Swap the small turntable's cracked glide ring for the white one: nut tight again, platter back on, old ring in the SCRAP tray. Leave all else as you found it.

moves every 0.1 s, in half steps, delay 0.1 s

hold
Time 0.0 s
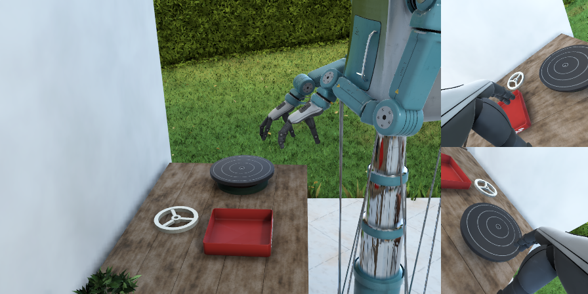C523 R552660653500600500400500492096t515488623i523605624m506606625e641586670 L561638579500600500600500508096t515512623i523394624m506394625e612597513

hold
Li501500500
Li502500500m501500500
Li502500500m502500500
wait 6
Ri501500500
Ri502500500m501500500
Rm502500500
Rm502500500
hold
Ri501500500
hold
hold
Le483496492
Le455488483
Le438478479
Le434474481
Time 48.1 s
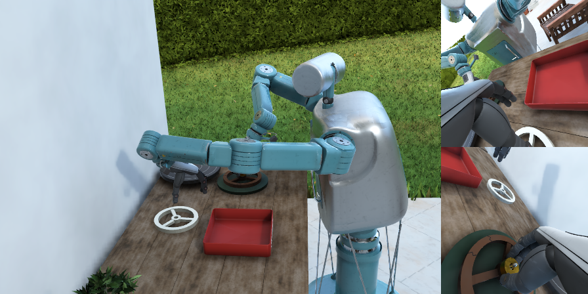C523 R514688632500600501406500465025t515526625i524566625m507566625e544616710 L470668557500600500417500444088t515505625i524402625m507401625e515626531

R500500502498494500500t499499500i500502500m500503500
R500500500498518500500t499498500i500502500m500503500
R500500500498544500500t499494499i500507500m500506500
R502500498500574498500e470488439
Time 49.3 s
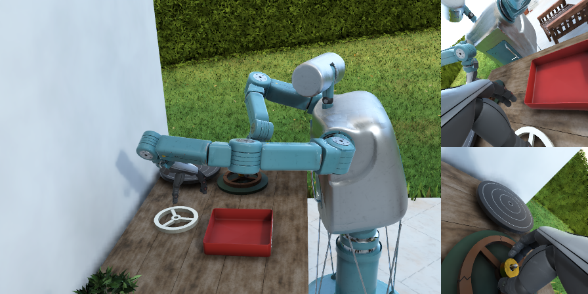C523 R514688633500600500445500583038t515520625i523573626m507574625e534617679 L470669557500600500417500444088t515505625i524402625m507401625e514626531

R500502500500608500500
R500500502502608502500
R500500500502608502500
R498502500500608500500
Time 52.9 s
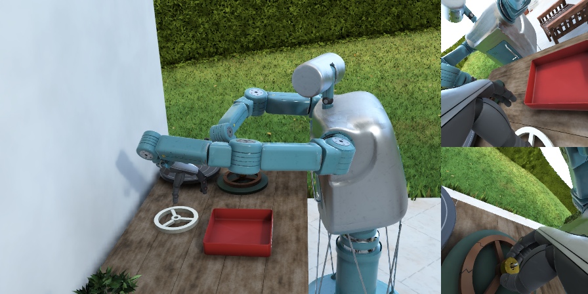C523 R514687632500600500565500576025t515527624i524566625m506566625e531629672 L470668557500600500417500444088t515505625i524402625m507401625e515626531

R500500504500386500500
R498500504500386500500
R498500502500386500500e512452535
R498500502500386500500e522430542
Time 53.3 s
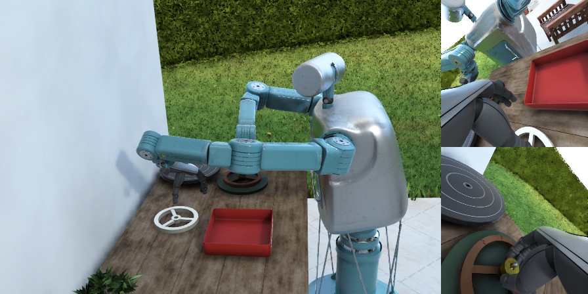C523 R514687632500600500498500600024t515526624i524566625m506565625e532623674 L470668557500600500417500444088t515505625i524402625m507401625e514626531

R498500502500386500500
R498500502498386500500
R498500502498386498500
R498500502498386498500
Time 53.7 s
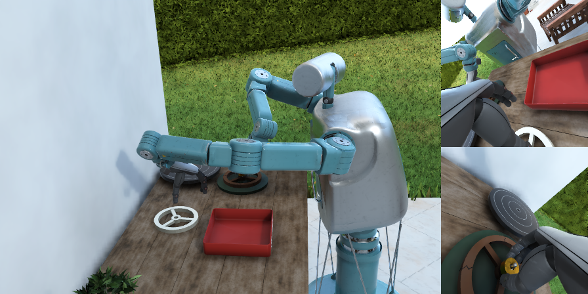C523 R514687632500600501418499557024t515526624i524566625m506565625e536613685 L470668557500600500417500444088t515505625i524402625m507401625e515626531

R498498502498386500500
R500496500498392500500
R500492500498410500500
R500492500498434500500t501520493i498490497m500493497
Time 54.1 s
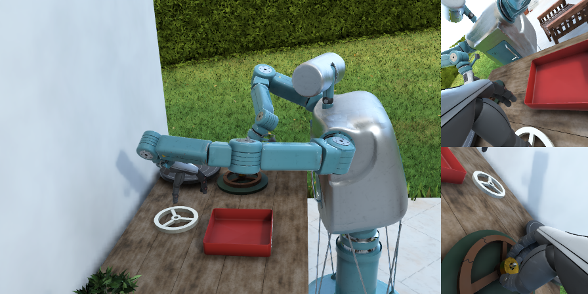C523 R514687632500600501401500488024t516526625i524566625m506565625e543615707 L470668557500600500417500444088t515505625i524402625m507401625e515626531

R500494500498466500500
hold
Rt500515496i498491498m500495498
Rt500514497i499492498
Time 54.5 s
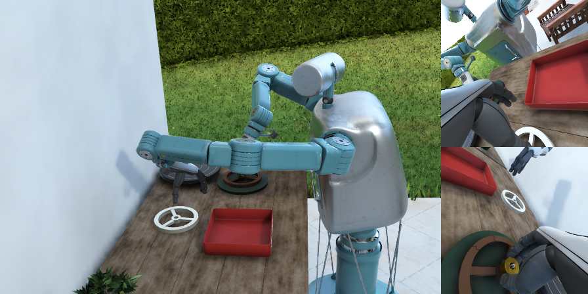C523 R514686632499600501413500451024t515527624i524566625m507566625e547616714 L470668557500600500417500444088t515505625i524402625m507401625e515626531

R500496500 L502500504t501504499i500496500m500495500
R500486500t501514497 L507502513t501507498m500492500
R500474500 L513504526i500495500
R500460500 L524504545i500496499
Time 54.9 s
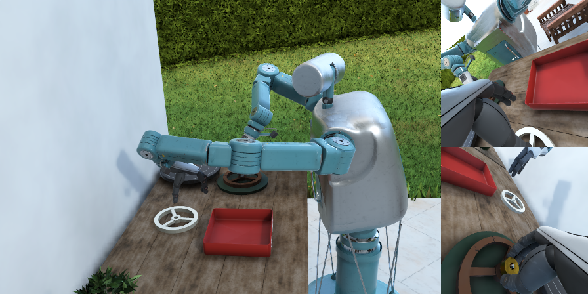C523 R514685632499600500413500451025t515526624i524566626m507566625e547615714 L470669558500600500417500444095t515508624i524398625m507397625e515626531

R494450501t501515496e518466502 L535506566t500502500
R477448508t502517495i498491497m500493497 L543510585500498500500e507490489
R454458515t502519494i498490497m500492497 L548512596
R427478527t502520494i498489497 L552512600
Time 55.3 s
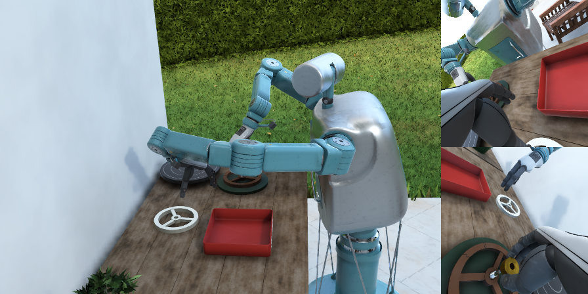C523 R512675633499600501413500451025t515527624i524566625m507566625e550610714 L477670571500600500418500443096t515513623i524394624m507394625e516625527

R406494534 L552512600
R396500535 L550514600e491494527
R396500535500500500500 L552514600e491494533
R398500536 L552512600e490494539
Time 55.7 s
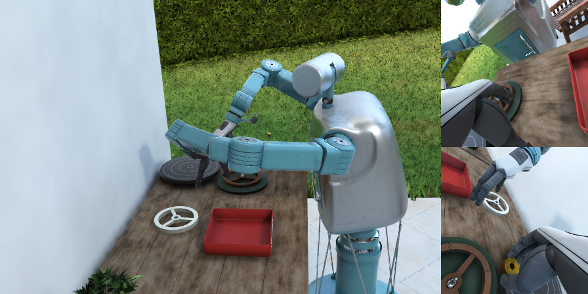C523 R494673640500600500413500451025t515527624i524566625m507566625e549613715 L488673592500600499418499443096t515512623i524394624m507394625e515624531

R402500534 L552512600502498500500e487496547
R415500529 L550512598e489498549
R433500523 L549510594e490498553
R456500516 L544510583e493498552
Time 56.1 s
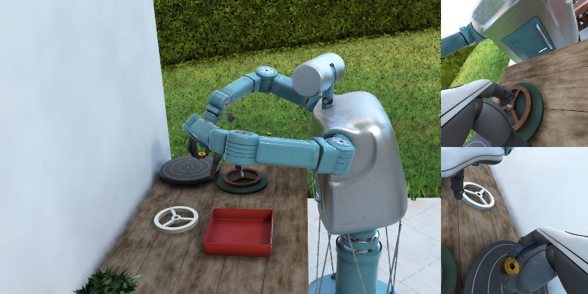C523 R473673647501600500413501451025t515527624i524566625m507566625e544618711 L500675612500600499418499442096t515512623i524394624m507394625e513623541

R475498509 L533508566
R487500505 L522506542
L514502524
L507502509
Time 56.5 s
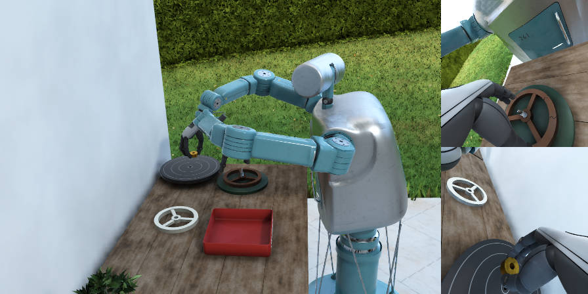C523 R467673649500600500413500451025t515527624i524566625m507566625e542621709 L507677626500600500418499442096t515512623i524394624m507394625e511623551

hold
hold
hold
L498510500
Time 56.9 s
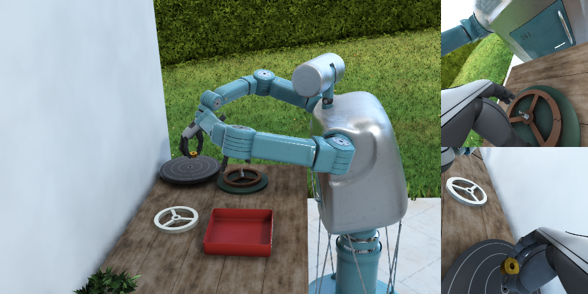C523 R467673649500600500413500451025t515527624i524566625m507566625e542621709 L508677628500600500418500442096t515512623i524394624m507394625e511623551

L498522500
L498538500500498498500
L500548500e496522500
L500550498e498516500
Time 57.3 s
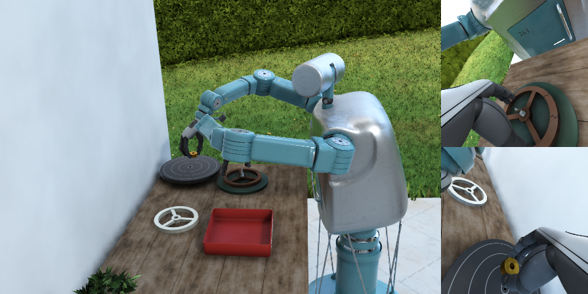C523 R467673649500600500413500451025t515527624i524566625m507566625e542621709 L508682628500600500419500442096t515512623i524394624m507394625e511626551

L500540500t500498501i500507501m500503500e498516502
L500530500t500495501i500509501m500505500
L500522500t500496501i500508501m500505500
L500512500t500494500i500506500m500505500
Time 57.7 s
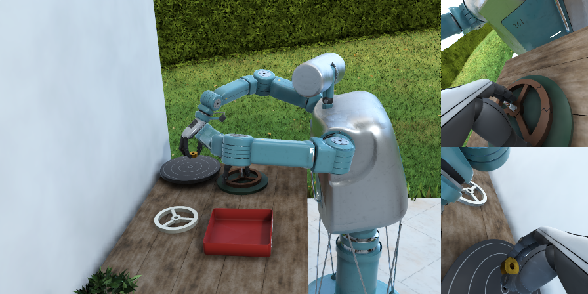C523 R467673649500600500413500451025t515527624i524566625m507566625e542620709 L508691628501600500419501442094t516509624i524402625m507397625e510630552

Rt503520494 Lt500494500i500506500m500505500
Lt500494500i500501500m500505500
Lt499500500m500506500
Lm500506500
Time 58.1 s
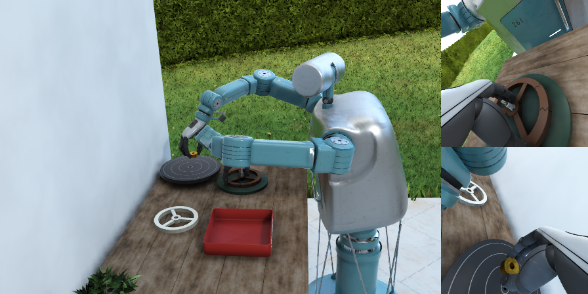C523 R467673649500600500413500451025t515527624i524566625m507566625e542620709 L508692628501600500419501442086t515504624i524404625m507403625e510631552

Lt500496501i500503501m500501501
Lt501487502i500506501m500503501
Lt501479501i499509501m500506500
L500498500t501475501i499512501m500510500
L500490500m500511499
L500478500t501478500i499513501
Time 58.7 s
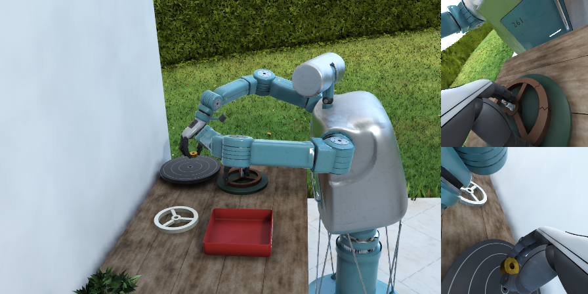C523 R467673649500600500413500451025t515527624i524566625m507566625e542620709 L508692628501600500419501441083t515501625i524404625m507404626e510631552

L500460500
L500444498
L501432492500498500500e507462493
L500432480500496500500e510460477
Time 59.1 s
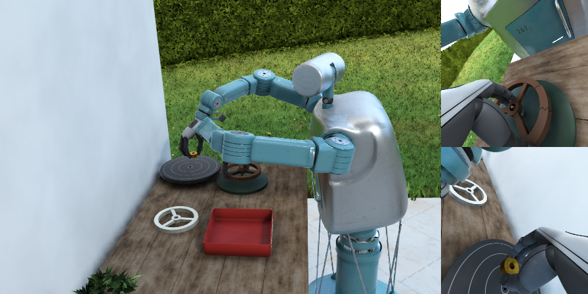C523 R467673649500600500413500451025t515527624i524566625m507566625e542620709 L508684627500600500419500442082t516502624i524405625m506405625e510627551

L500454440500488500500e515472435
L500480400500480500500e525484390
L499496373500476500500e538494371
L500500369500476498500e547504374
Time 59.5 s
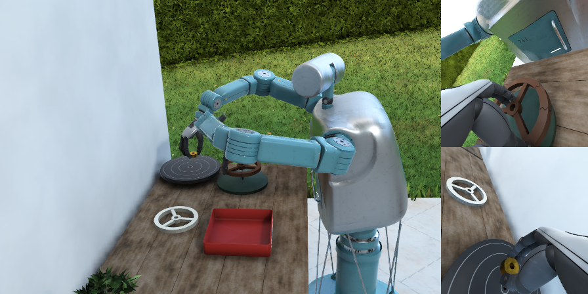C523 R467673649500600500413500451025t515527624i524566625m507566625e542621709 L507674612500600500426500433082t516502624i524405625m506405625e514621538

L501500369500476498500e559512377
L501500369500476500500e568514386
L500500369498476500500e575518397
L500500369498476498500e578526410
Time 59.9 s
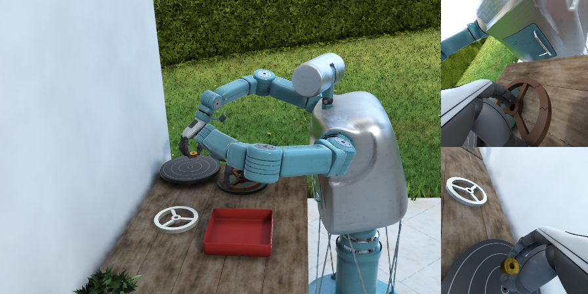C523 R467673649500600500413500451025t515527624i524566625m507566625e542621709 L507675588500600501437501422082t516502624i524405625m506405625e526623511

L500500369498476498500e583528416
L500500369498476500500e586532428
L500500369498476500500e583536440
L499502373498476500500e577534454
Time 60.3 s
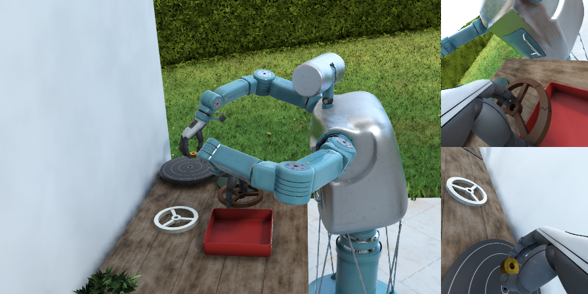C523 R467673649500600500413500451025t515527624i524566625m507566625e542621709 L507675557500600501454501411082t516502624i524405625m506405625e544629493

L499514393498480500500
L498528421498486500500
L499534456
R500500500 L500528484
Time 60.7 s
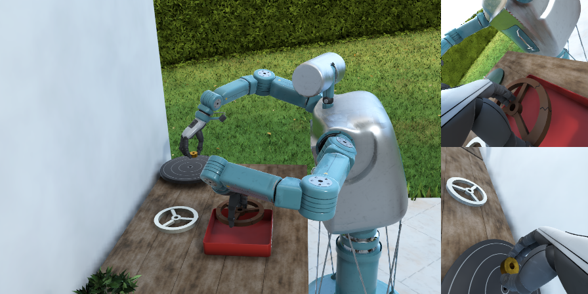C523 R467673649500600500413500451025t515527624i524566625m507566625e542620709 L507678538500600501465500406082t516502624i524405625m506405625e557636485

L500516498500498500500
L500504500
L500500500500500500500
hold
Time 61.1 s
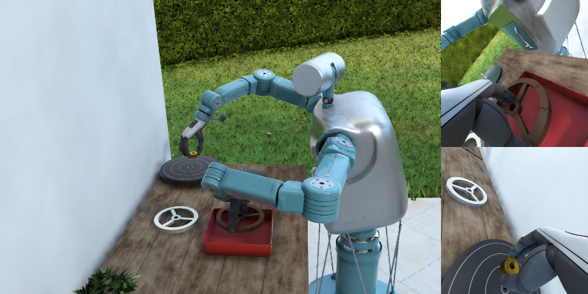C523 R467673649500600500413500451025t515527624i524566625m507566625e542620709 L507682536500600500467500406082t516502624i524405625m506405625e558637484

hold
L498508500
L498520500
L498536500
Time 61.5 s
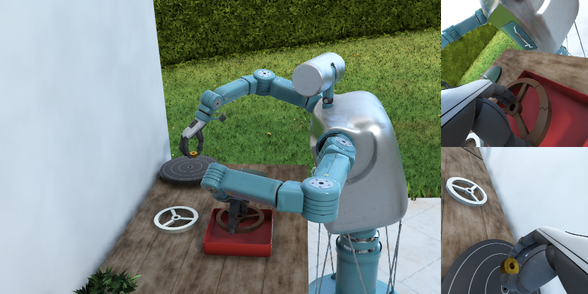C523 R467673649500600500413500451025t515527624i524566625m507566625e542620709 L507683536500600500466500406082t516502624i524405625m506405625e558637484

L498546500500502500500
L498546500
L500538502t500483501i499509501m500508500
L500528500t500494500i500503500m500503500
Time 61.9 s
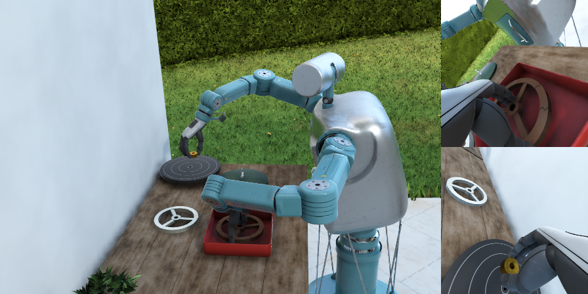C523 R467673649500600500413500451025t515527624i524566625m507566625e542620709 L506692536500600500465500406082t516502624i524405625m506405625e557638484

L500518500t500501500i500499500m500499500
L500508500t500501500i500499500m500499500
Lt500501500i500498500m500498500
Lt500501500i500498500m500497500
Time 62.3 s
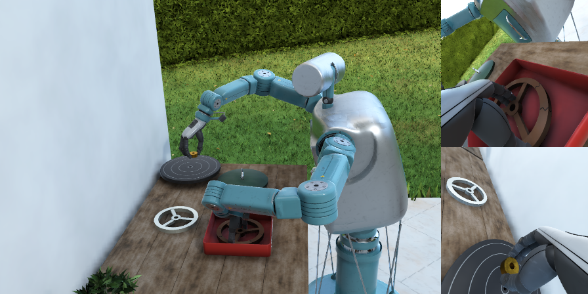C523 R467673649500600500413500451025t515527624i524566625m507566625e542620709 L506695536500600500466500406086t515504624i524403625m506403625e557639485

Lt500505500i500495500m500494500
Lt500509499i499495500m500489500
Lt500507499i499495500m500489500
Lt500503499i500497499m500492499
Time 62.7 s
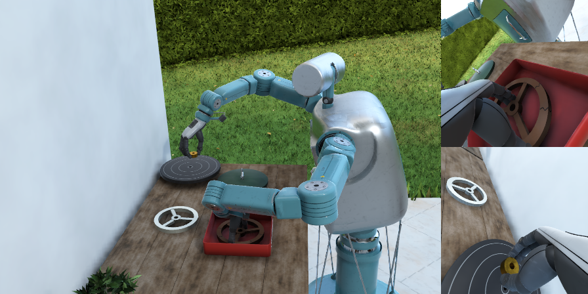C523 R467673649500600500413500451025t515527624i524566625m507566625e542620709 L506695536500600500466500406096t515511623i524397625m507394625e557639484

Lm500499500
Lm500503500
L500490500
L500476500
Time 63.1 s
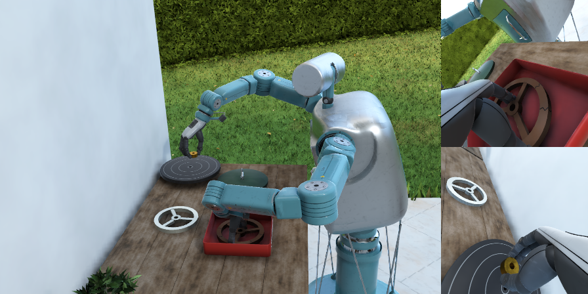C523 R467673649500600500413500451025t515527624i524566625m507566625e542620709 L506695536500600500466500406096t515513623i524399626m507392625e557639484

L500456500
L500440500
L493426505500494500500
L485422510500482500500
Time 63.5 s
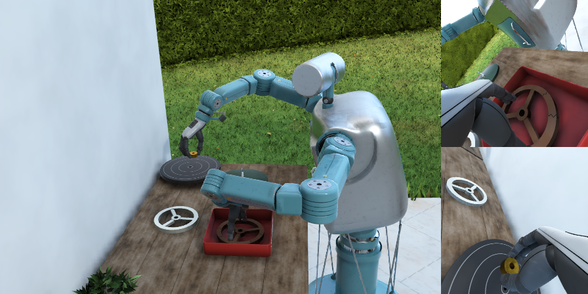C523 R467673649500600500413500451025t515527624i524566625m507566625e542620709 L506685536500600500466500406096t515513623i524399626m507393625e558638484

L463446528500456500500
L439476544500432500500e485486505
L426498555500418500500e483486506
L422504556500412500500e481486508
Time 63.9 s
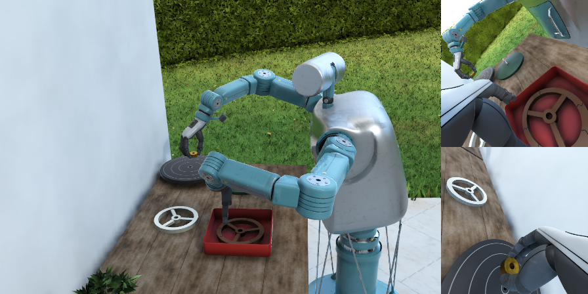C523 R467673649500600500413500451025t515527624i524566625m507566625e542620709 L497675543500600499502499400096t515513623i524399626m507393625e556635485

L422508556500412500500e473484511
L422508556500412502500e462478520
L424508556500412502500e453470531
L424508556502412502500e441460544
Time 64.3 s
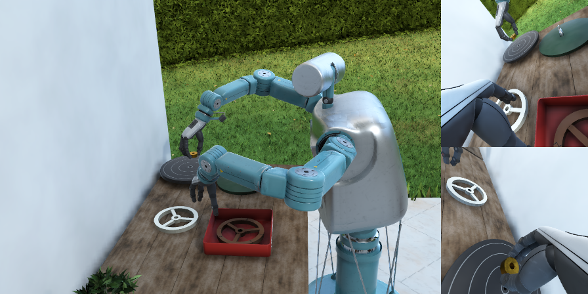C523 R467673649500600500413500451025t515527624i524566625m507566625e542620709 L480677555502600499562498421096t515513623i524399626m507393625e549631489

L424512556502414504500
L428520555500418504500
L446540541500438502500
L467562523500462502500
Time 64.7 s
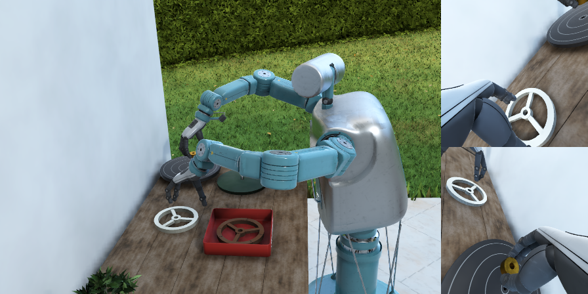C523 R467673649500600500413500451025t515527624i524566625m507566625e542621709 L465680566501600500595499470096t515513623i524399626m507393625e536623500

L485560509500482502500
L496540504
L500518500
hold
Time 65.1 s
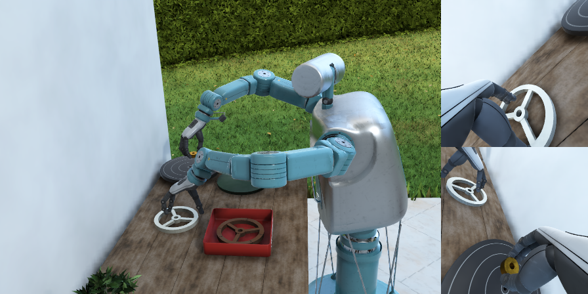C523 R467673649500600500413500451025t515527624i524566625m507566625e542621709 L462690568501600500598500482096t515513623i524399626m507393625e529625506

Rt501520494m499493498
hold
hold
hold
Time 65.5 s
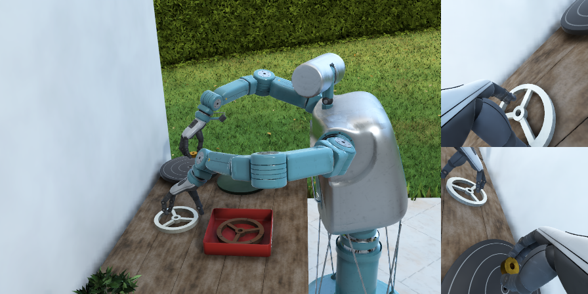C523 R467673649500600500413500451025t515527624i524566625m506566625e542621709 L462690568500600500598500481096t515513623i524399626m507393625e529626506

hold
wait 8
L500504496500506500500
L501508494500510502500
L501518494500508500500e502504496
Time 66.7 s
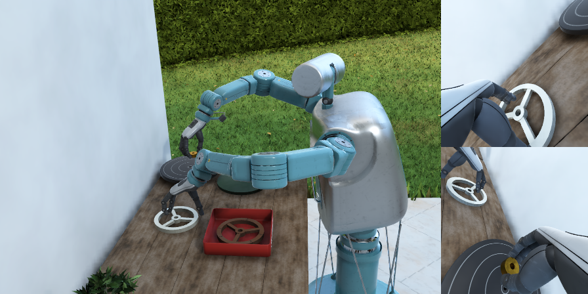C523 R467673649500600500413500451025t514527624i524566625m506566625e542621709 L462691568500600500598500479096t515513623i524399626m507393625e529626506

L500526498t500491502i500500499m500503500e498502502
L500526500t500489502i500502500m500506500
L500522500
Lt500494500i500497499m500506500
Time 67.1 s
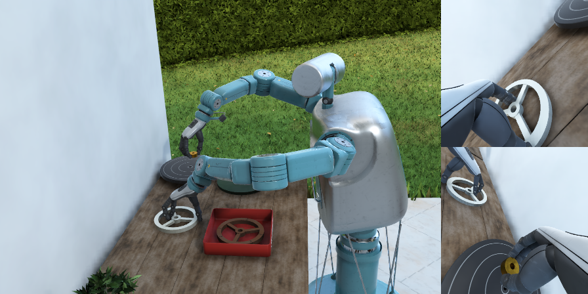C523 R467673649500600500413500451025t514527624i524566625m506566625e542621709 L462696567500600500597500476090t515505624i523402627m506397625e529627505

L502506500t499500500i500494498m500506500
Lm500505500
Lm500505500
Lt501495501i501497499m500502500
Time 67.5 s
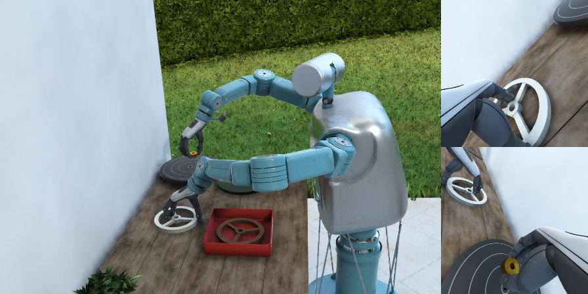C523 R467673649500600500413500451025t514527624i524566625m506566625e542621709 L463697567500600500597500476088t514505624i523400626m506404625e529628505

Lt501487501i500501500m500505500
Rt503519494m500492497 Lt501479501i500505501m500509500
Lt501478501i500507501m500511500
L500500500t500479501i500507502m500512500
L500492500
L500480500
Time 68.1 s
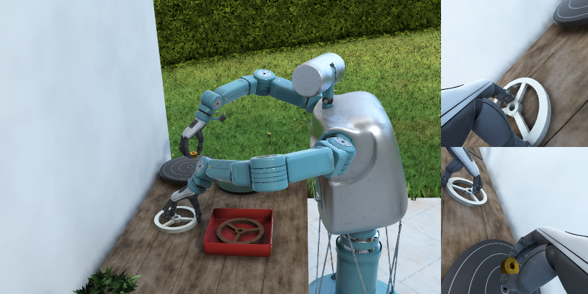C523 R467673649500600500413500451025t515527624i524567626m507566625e542621709 L463697567500600500597500476084t515502624i523401626m506404625e529628505

L498460500t501479501
L500446500
L500434500
L502430502
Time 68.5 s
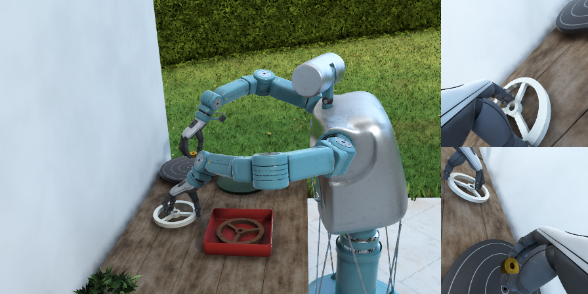C523 R467673649500600500413500451024t515527624i524567626m507566625e542621709 L463690567500600500597500476084t515501625i523401627m506404625e530625505

L512434515500494500500e505468507
L527444533500488500500e498462518
L548466561498478502500
L566490583498470500500
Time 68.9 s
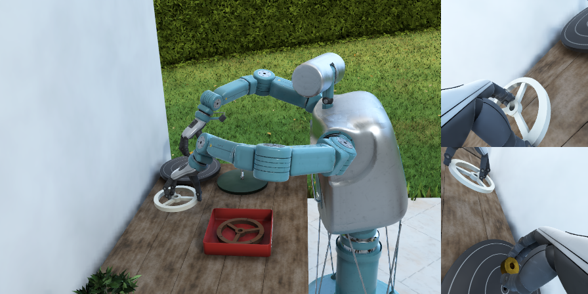C523 R467673649500600500413500451024t515527624i524567626m507566625e542620709 L465676571500600500598500480084t515501625i523401627m506404625e532619506

L573500592500466500500
L575500592502466500500e461462588
L575502594502464500500e463456603
L575500594500464500500
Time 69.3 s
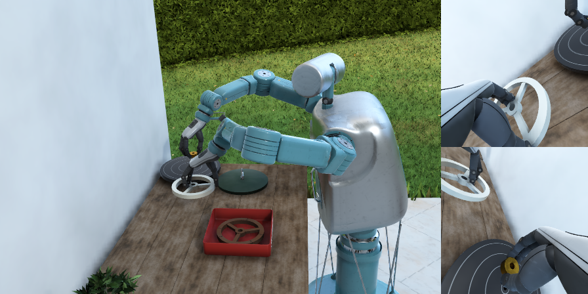C523 R467673649500600500413500451024t515527624i524567626m507566625e542621709 L480675589500600499600500504084t515501625i523401627m506404625e524611520

L575500594500466500500
L575500592500466500500
L575502592502466498500e492484632
L575502594502466498500e504488635
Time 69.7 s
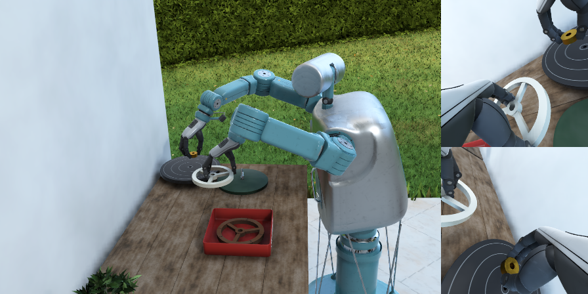C523 R467673649500600500413500451024t515527624i524567626m507566625e542621709 L494675606499600499597501526084t515501625i523401627m506404625e519605546

L573500594500466500500e514494632
L573500590500466500500e513516622
L564502579500470500500e507540603
L552506564500476500500e502550579
